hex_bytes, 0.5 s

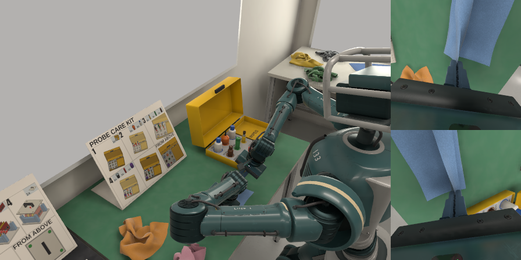R 189 887 971, -32 92 23, -75 -39 53, 2. L 63 880 778, -31 92 24, 74 39 -54, 2. Base. Camera 1753, 0 56 83, 100 0 0

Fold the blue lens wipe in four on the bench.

7F18178207CE7FA7FCFFF80881982A851806800FF8800800800
